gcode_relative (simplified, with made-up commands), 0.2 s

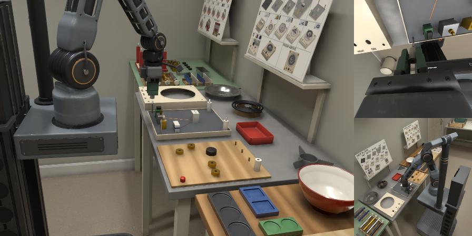R 318 185 111, 0 0 -100, 4 -100 0, 17. Base. Camera 178 -964 501, 19 90 -40, 98 -19 5

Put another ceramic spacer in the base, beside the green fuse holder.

G91 G1 X0.6 Y-0.7 Z-4.7 A0.0 B0.0 C0.0 S0.0
